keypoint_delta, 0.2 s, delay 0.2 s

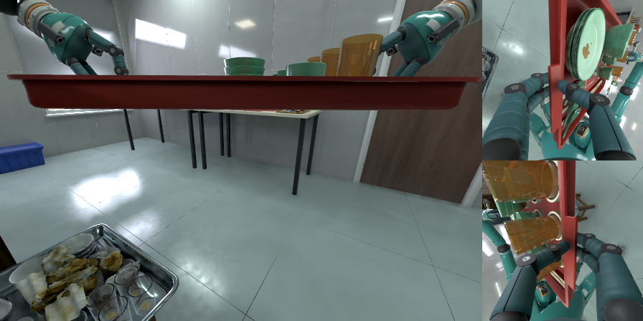R 244 -18 395, -77 64 0, 64 77 -1, 0, tips 0 2 141, 12 19 147, -12 19 147. L -236 -19 405, 77 63 0, 63 -77 0, 1, tips 0 0 142, 12 -18 147, -12 -17 147. Base. Head 0 21. Camera 957, 0 35 94, 100 0 0

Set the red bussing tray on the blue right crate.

R500496498504504501499497501t500515491i500470485m500470485 L500495498496507501501500501t500486493i500533480m500530483 B601429500 E500500
